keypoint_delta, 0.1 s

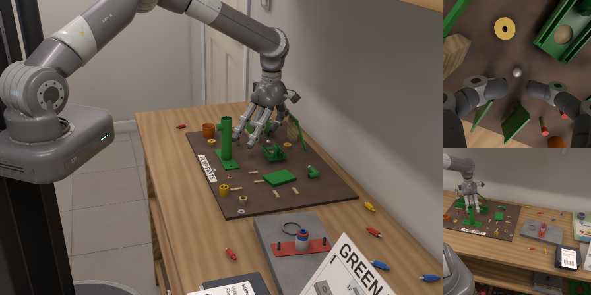R 146 626 1321, 0 100 0, -71 0 -70, 20, tips 0 -23 158, 30 123 159, 0 21 160, -30 125 157. Camera 675, 0 46 89, 100 0 0

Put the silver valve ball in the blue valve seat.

R500507498497500500503501506t500500500i500503498m500500500r500499500
